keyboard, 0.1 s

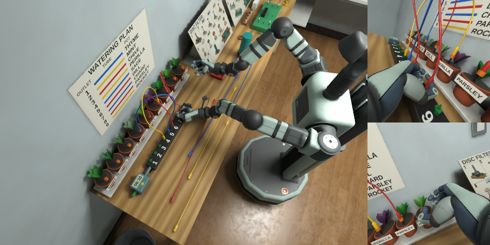R 42 945 829, -87 33 -35, -41 -13 90, 11, tips 15 23 90, 14 56 92, 6 36 62, -9 34 55. L -36 1095 678, -76 27 59, 62 3 78, 2, tips 15 -28 90, 15 -47 91, 5 -38 53, -8 -36 47. Base. Camera 1151, -1 88 48, 100 1 0

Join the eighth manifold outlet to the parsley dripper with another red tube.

L> a1 f1 x2 thumb 0 -2 -1 index 0 2 -1
